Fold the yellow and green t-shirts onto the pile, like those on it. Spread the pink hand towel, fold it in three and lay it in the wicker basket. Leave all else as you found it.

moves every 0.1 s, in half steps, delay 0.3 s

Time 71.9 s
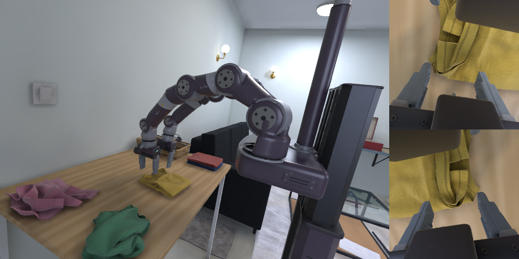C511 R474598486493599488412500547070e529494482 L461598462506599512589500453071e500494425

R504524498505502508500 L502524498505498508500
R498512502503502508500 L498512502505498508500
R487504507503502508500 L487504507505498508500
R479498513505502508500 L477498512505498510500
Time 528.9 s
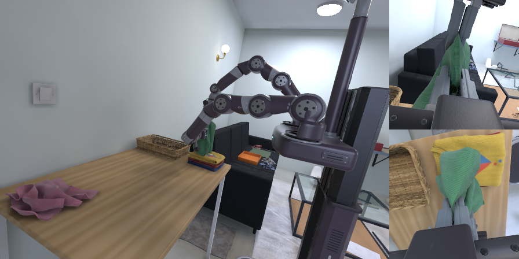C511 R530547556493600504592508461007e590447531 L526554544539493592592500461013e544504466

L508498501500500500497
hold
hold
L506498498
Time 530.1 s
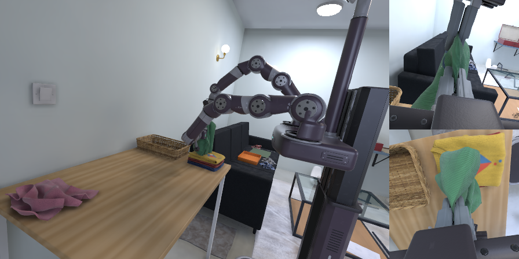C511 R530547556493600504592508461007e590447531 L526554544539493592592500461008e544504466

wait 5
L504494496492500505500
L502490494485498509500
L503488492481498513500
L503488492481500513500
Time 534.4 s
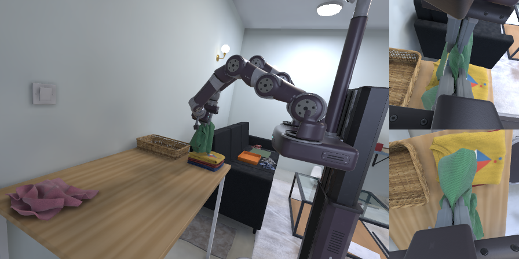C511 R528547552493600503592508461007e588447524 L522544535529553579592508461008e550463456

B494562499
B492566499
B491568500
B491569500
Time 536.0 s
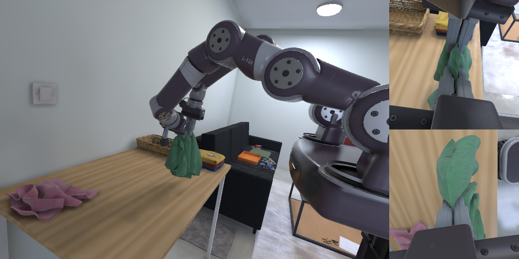C511 R501547460493600504591508460007e558450434 L494544444530553580591508460008e520467366

hold
hold
hold
hold
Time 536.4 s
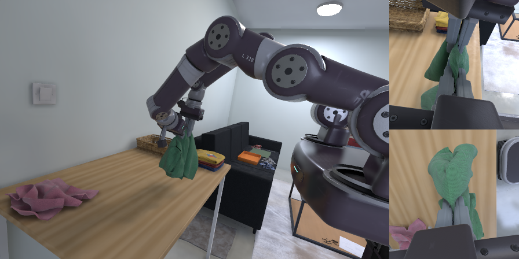C511 R501547459492600503591508460007e558450433 L495544443530553579591508460008e519467365

hold
hold
hold
hold
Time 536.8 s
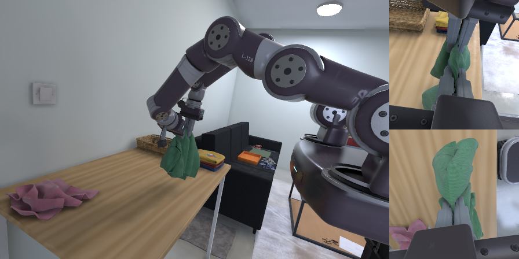C511 R501547459492600503591508460007e558450433 L494544442530553580591508460008e519467365

hold
hold
hold
hold
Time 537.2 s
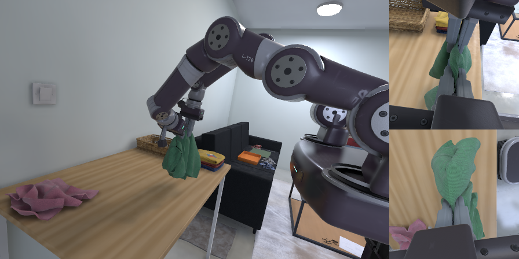C511 R501547459493600503591508460007e558450433 L494544442530553579591508460008e519467365

hold
hold
hold
hold
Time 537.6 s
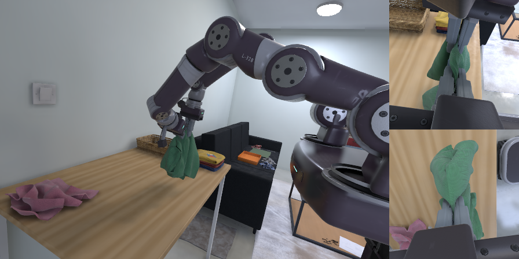C511 R501547459492600503591508460007e558450433 L494544442530553579591508460008e519467365

hold
hold
hold
hold
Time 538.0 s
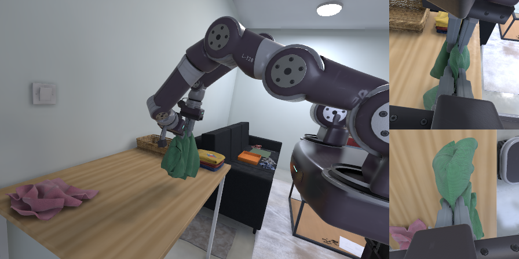C511 R501547459492600503591508460007e558450433 L494544442530553579591508460008e519467365

hold
hold
hold
hold
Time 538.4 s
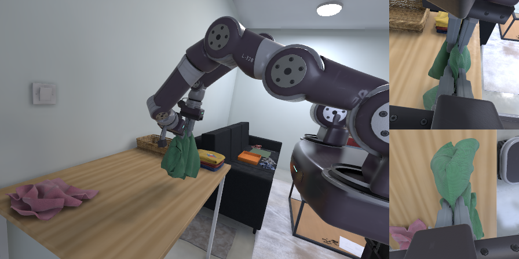C511 R501547459492600503591508460007e558450433 L494544442530553579591508460008e519467365

hold
hold
hold
hold
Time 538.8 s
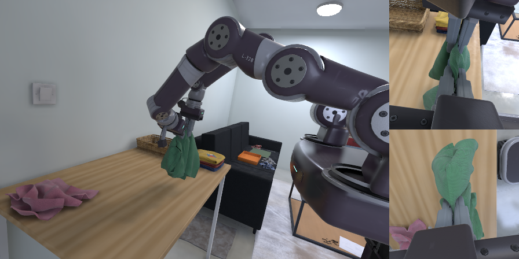C511 R501547459492600503591508460007e558450433 L494544442530553579591508460008e519467365

hold
hold
hold
hold
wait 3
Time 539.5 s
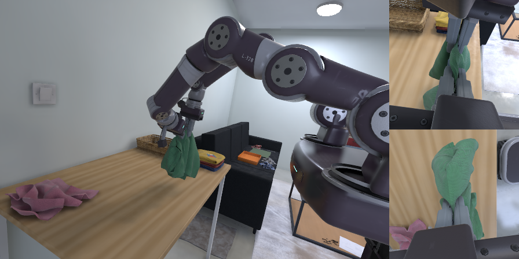C511 R501547459492600503591508460007e558450433 L494544442530553579591508460008e519467365

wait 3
R525498488500498500500 L525498488
R546500479 L548498477500498498500
R558500474500498498500 L558496470
R558500474 L558498472498500498500
R556500474498500498500 L556500474
R556502476 L554502476498502498500
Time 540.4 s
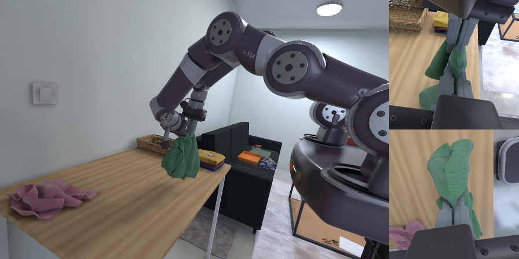C511 R507547456492600503592508461007e562445431 L500544440529553580592508462008e522461365

R556502476498500496500 L554502474
R556502476 L556502474500500496500
R560506474498500496500 L560506472498500496500
R564510473498500494500 L562510472498500496500
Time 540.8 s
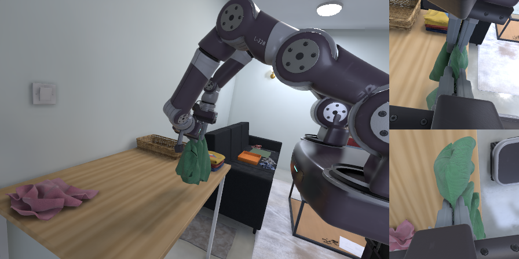C511 R517548452493600503592507461007e566441430 L510545435530553579592507461008e525457364

R564514473498500494500 L562514470498502496500
R562514472498500494500 L562514470498502496500
R562514472 L562514470498500496500
R560516472498502494500 L558516472498500494500
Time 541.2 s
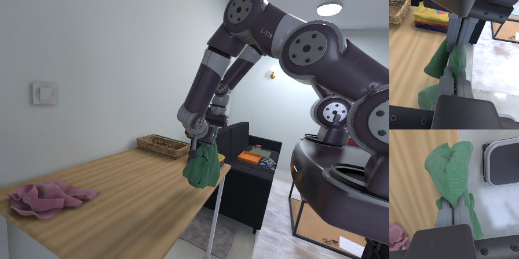C511 R531550446496600501592504461007e572437427 L524547430531553579592504462008e529453365

R541526481496502494500 L539524481496500494500
R521534491496500494500 L519536491496502494500
R506540496497500492500 L506540496496502494500
R500540498499500492500 L500542498497500492500
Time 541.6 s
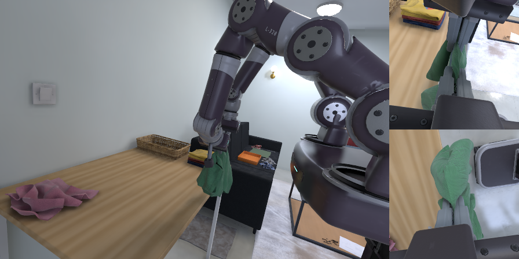C511 R543553441500600500592500461007e574436426 L536550424533553578592500461008e530453367

R484538505497500492500 L484538505497498492500
R465534514497500492500 L465534514497500492500
R455534519497500490500 L453532519495500490500
R453534519497500490500 L448534520495500490500
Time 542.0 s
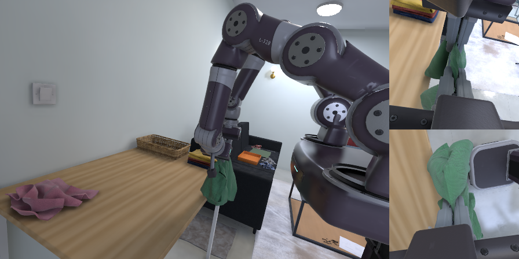C511 R544562441505600498592494461007e567443429 L537559424536553577592494461008e527462369

R457530517497500492500 L455530519497498492500
R463528515496500494500 L461526515498498494500
R465524514498500496500 L465524514498498494500
R467524514498500496500 L465526514496500496500
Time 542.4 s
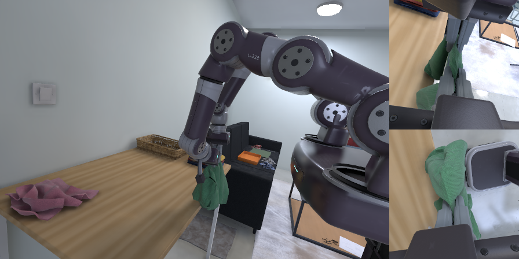C511 R534569445513599495591486461007e558453433 L527566428541553575591486460008e521472370

R465526514498500496500 L465526514496500496500
R467526514498500496500 L465524514498498496500
R479516509 L479514509498498496500
R494504502500500498500 L494504502
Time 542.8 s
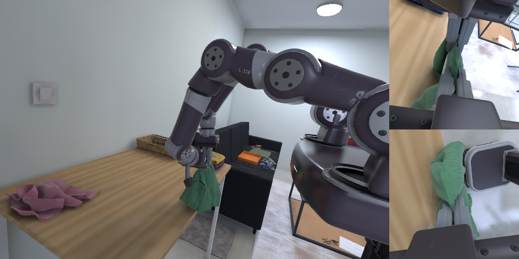C511 R528574448517598493591482462007e554460435 L520571431543552574590482461008e519478370

R502496498
hold
L500496498
hold
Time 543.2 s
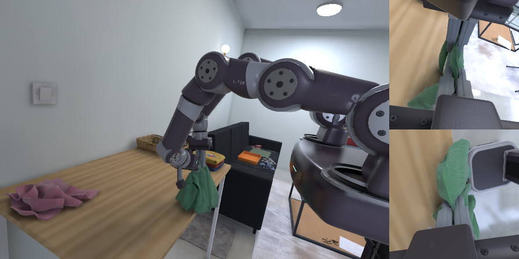C511 R523578450520598492590479462007e551467436 L515575433543552574590479462008e517484370

hold
L502498498
hold
hold
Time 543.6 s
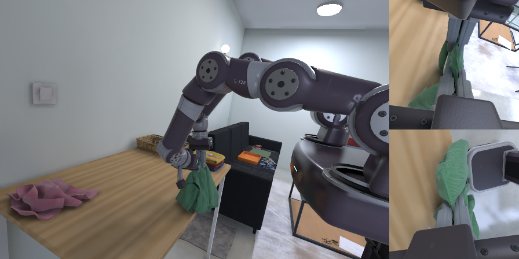C511 R523578450519598492590479462007e551467436 L515575433543552574590479462008e517484370

hold
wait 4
B502500500
B509499500
B521497501
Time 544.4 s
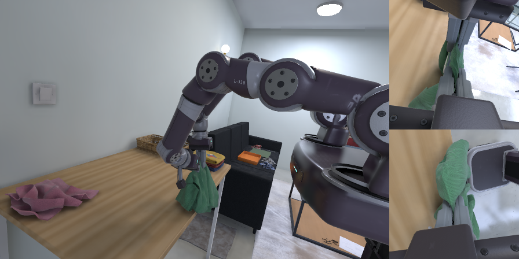C511 R523578450519598492590479462007e551467436 L515575433543552574590479462008e517484370

B534496501
B545495501
B552494501
B555494501
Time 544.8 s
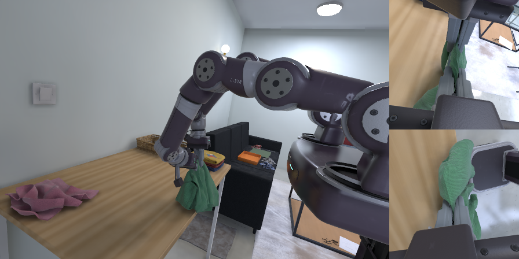C511 R517577453519598492590479462007e544467440 L509575436543552574590479462008e510484373

B555494501
B552494501
B545495501
B536496501
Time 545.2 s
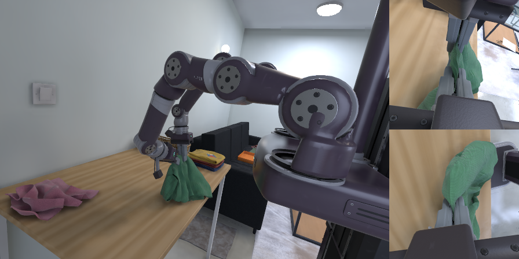C511 R496578465520598492590479462007e524467451 L488575448543552574590479462008e491484384

B525497500
B512498500
hold
hold
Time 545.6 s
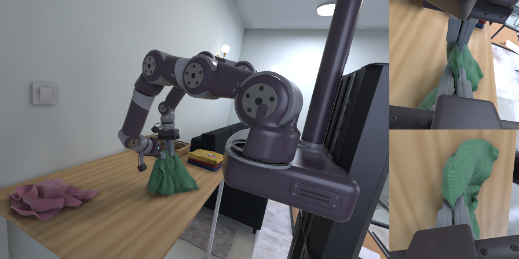C511 R482578472520598492590479463007e510466459 L474575456543552574590479462008e477484392

hold
hold
R496502502500500500500
hold
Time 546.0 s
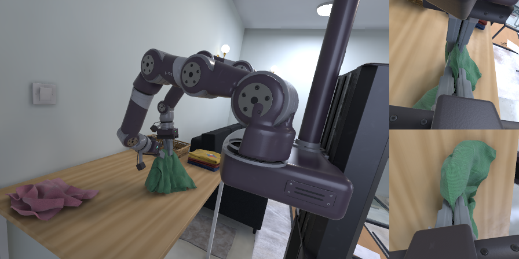C511 R483578472519598492590479462007e510466459 L475575456543552574590479462008e477484392

hold
hold
hold
hold
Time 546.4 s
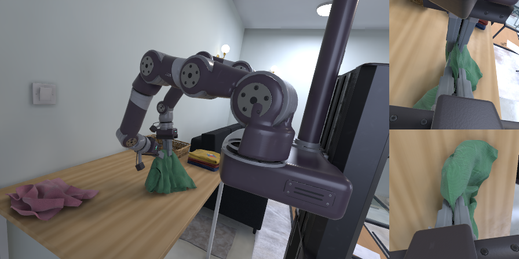C511 R482578473519598492590479463007e510467459 L474575456543552574590479462008e477484392

hold
hold
R486510505502500502500 L485510507502500502500
R469520512502502504500 L469520514502502504500
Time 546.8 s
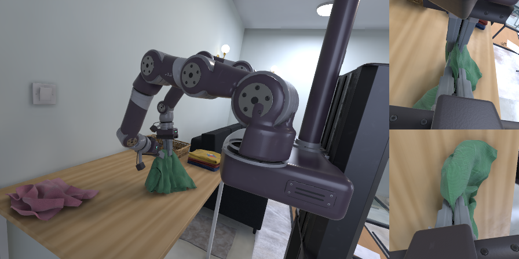C511 R482578473519598492590479463007e510467459 L474575456543552574590479462008e477484392

R459528517502502504500 L459528517502502504500
R459528517502500504500 L459530517504500504500
R465536516503500508500 L465536514503498508500
R467540514505500510500 L469540512505498510500
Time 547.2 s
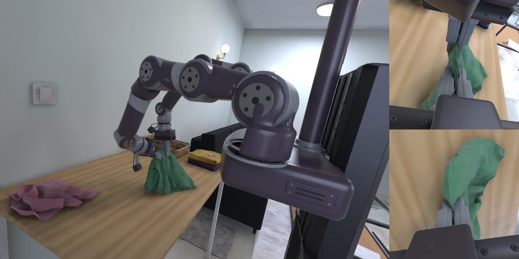C511 R477582475517598493590481462007e508472460 L469579458543552574590481461008e475491392

R469544512505500512500 L471544512505498512500
R469544512505500512500 L471546512505498512500
R479544509505500510500 L477544508505498510500
R488542505505500508500 L486542503503498508500
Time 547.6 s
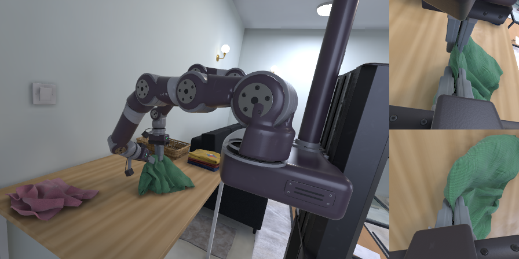C511 R470589478513599495591486461007e506479461 L463586461541552575591487460008e475500392

R492540501503500508500 L492540501504498506500
R494536502503500508500 L494538502504498506500
R498522500 L498524500
hold
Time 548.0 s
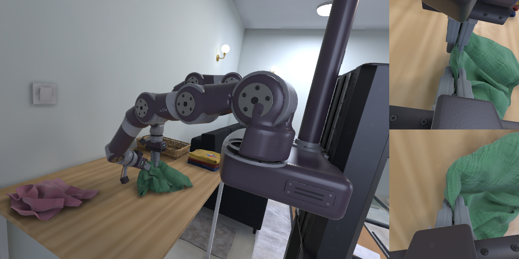C511 R465600480506600498592494461007e504490461 L458597463536553577592494460008e476516390

R500498498 L502498498500500502500
L502496498
hold
R500498500500500502533 L500496498500500500533
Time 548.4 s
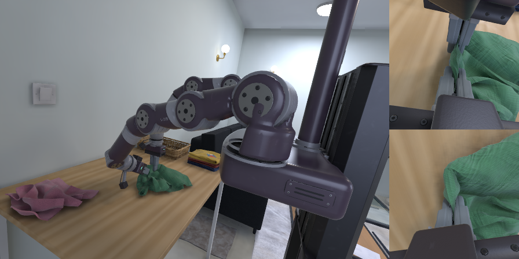C511 R465603480504600499592496461007e504492461 L458600463535553577592496461008e477520389

R496494502 L496494496498500500500
R494492504502500504500 L494490494498500502500
R494494502 L496490494498500502500
R498492500 L498494494
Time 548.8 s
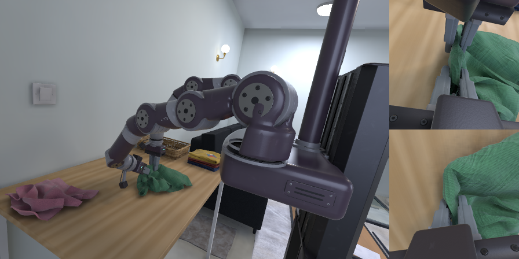C511 R464603480503600499592497461040e504492462 L457600463535553577592496461041e477520389

R500476498502500504500 L497484488496500504500
R500456500504500506500 L493470479493500508500
R500444500503500508500 L492462473491500509500
R502444500503498508500 L496464472489500509500
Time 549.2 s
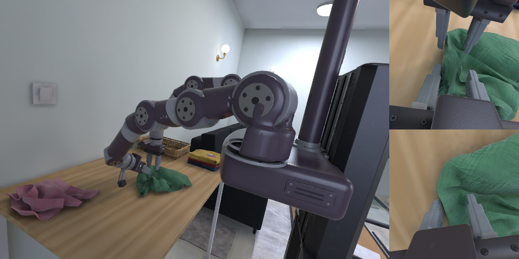C511 R463601481500600500592500461040e504490462 L456598462534555576592497461041e476516389

R516452507504488504500 L498464474489500507500
R533462514504476500500 L502468474490498505500
R543466517502470496500 L504472476488498505500
R545466519502468496500 L506470476488498505500
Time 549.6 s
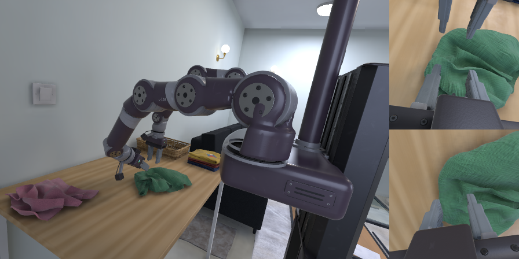C511 R464590481495600503593506465040e507478461 L454591457530562572592500462041e473501390

R545466517504468496500 L506470476488498505500
R545466517504468496500 L506470474488496505500
R543464517504468496500 L506470474488496503500
R543466517502468496500 L506470474488496503500
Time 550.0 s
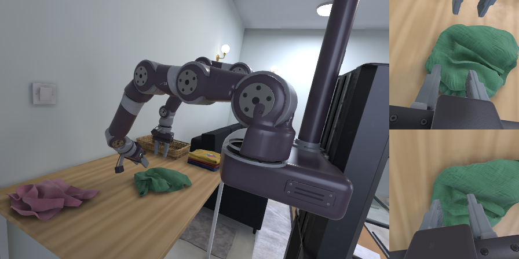C511 R473583485496600504599505486040e511469463 L455585452526569567593500464041e474489389

R543466519502468496500 L504472476488498505500
R543466519504468496500 L504472476488498505500
R543466519504468496500 L504470474488498505500
R543468517504468496500 L506470474488496503500
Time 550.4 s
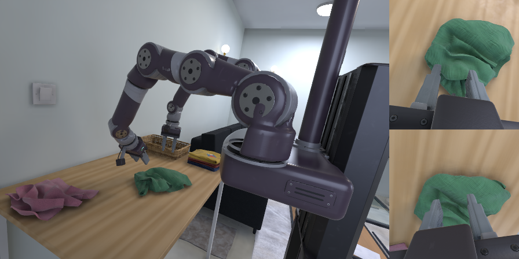C511 R481576489497600505599503510040e517461465 L455579447522575562594500466041e475478389

R547474513502466498500 L508474474488496503500
R549482510502466498500 L510476475488496503500
R550488508502464500500 L512480475488496505500
R550488508502462500500 L512482473488496505500
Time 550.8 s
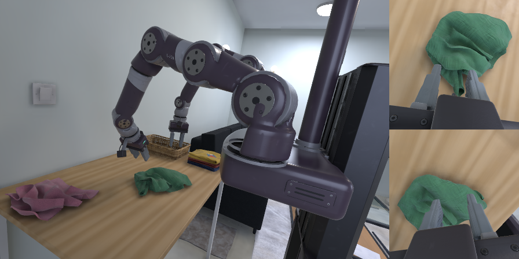C511 R490570493497600506594501533040e523454467 L456574442518581555595500469041e478469387

R550488508500462498500 L514484473488496503500
R550488508500462498500 L514484473488494503500
R550488508502462500500 L514486471488494503500
R550488508502464500500 L514484471488496503500
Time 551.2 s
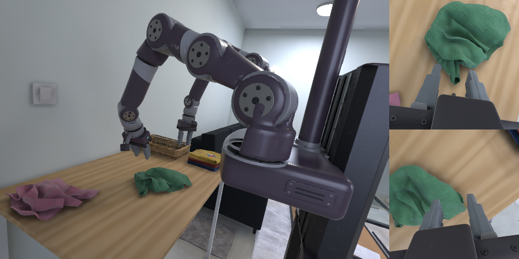C511 R500568495495600506582501557040e529450469 L458570437514586549596500472041e481461386

R550488506500464500500 L514484473488496503500
R550488508500462500500 L514484473488496503500
R550488508502462500500 L516484471488494503500
R550488508502462498500 L516484471488494503500
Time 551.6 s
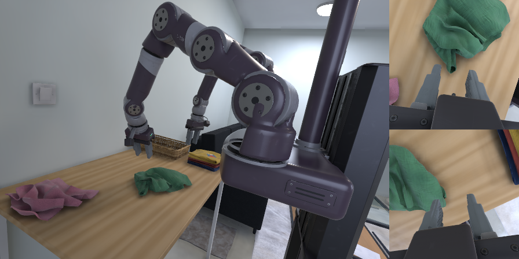C511 R509566497493600505566501575040e534447471 L461567432511590542597500475041e484457386

R550488506502462498500 L514484471488496503500
R546488505502464500500 L512486475488496503500
R530494502500476500500 L509490483
R512496501
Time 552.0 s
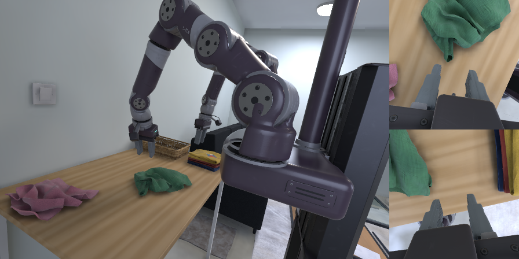C511 R520563499492600503541500591040e543443473 L464564426507594534598500480041e489450384

R502498498
hold
hold
hold
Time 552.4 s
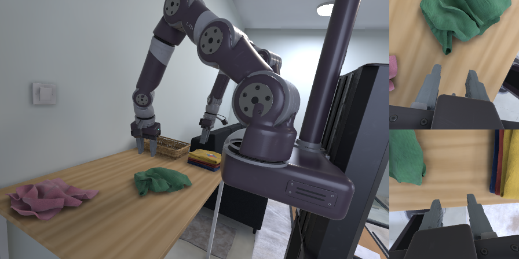C511 R524563500491600502531501595040e546442473 L465563424506595531598500481041e490448384

L502496496
R502498496 L500496494
hold
L500498494
